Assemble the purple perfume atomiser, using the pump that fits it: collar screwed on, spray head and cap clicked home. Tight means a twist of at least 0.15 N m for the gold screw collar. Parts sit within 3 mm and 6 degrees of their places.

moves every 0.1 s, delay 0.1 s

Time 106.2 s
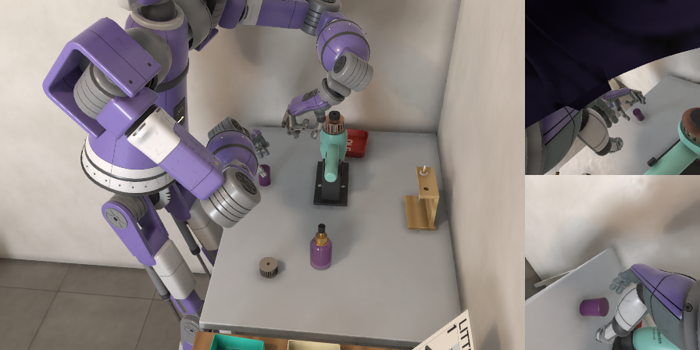C540 R484751562549587502496500600070t516504625i524588625m506589626r490540566e472692465 L512710541498600501596502472027t515474624i524432625m506432625r490460566e523661600

R499517501t499511500i500488500m500488500e488510501
R499510501t500510500i500488500m500488500
Rt500509500i500488500m500487500
Rt500510500i500489500m500492500
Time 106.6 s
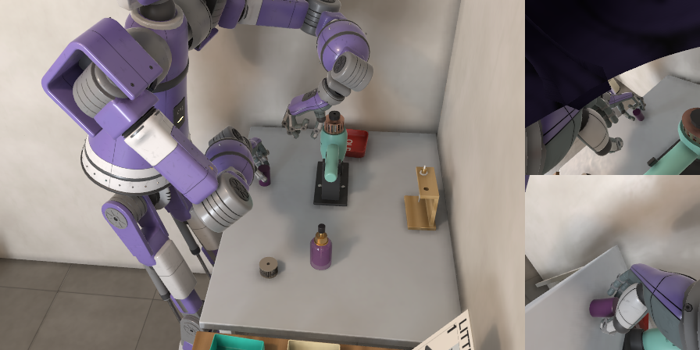C540 R483757562548587502497500600040t515517625i524573625m506573626r490540566e468696465 L512710541498600501596502472027t515474624i524432625m506432625r490460566e523661600

Rt500510500i500495500m500494500
Rt500501499m500498499
Rt501506498i499496499m500495498r500500499
Rt502512497i498492498m500492497r500500497
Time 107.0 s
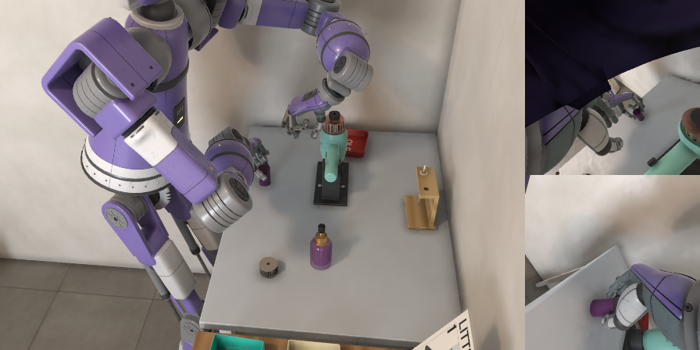C540 R483757562549587502496500600030t515523625i524567626m506567626r490540566e468696465 L512710541498600501596502472027t515474624i524432625m506432625r490460566e523661600

Rt502516496i498492497m500492497
Rt501512497i499493498m500494498r500500497
R500498499r500500497
R502487496500501500500t500512498e498501494
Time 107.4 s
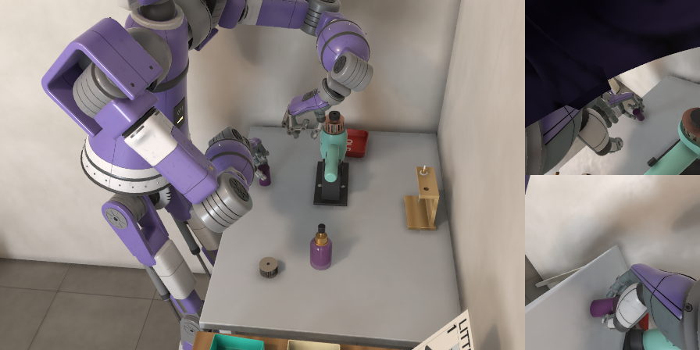C540 R483757562549587502497500600027t515523624i523566625m506565625r490540563e468696465 L512710541498600501596502472027t515474624i524432625m506432625r490460566e523661600

R505477490500504500500r500500497e498498488
R511476476500510500500e496496479
R518479463500515500500r500501497e493494472
R520481456500518500500t501513497e490494469
